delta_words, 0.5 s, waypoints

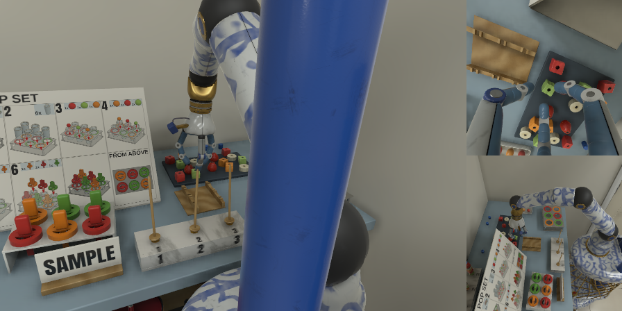R -85 373 809, -6 100 -1, -28 -1 96, 39, tips 0 -27 146, 24 13 146, -24 14 146. Base. Camera 438, 2 40 92, 100 -5 0

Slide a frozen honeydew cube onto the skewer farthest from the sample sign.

R up 11 cw 1t500500500i500500500m500500500
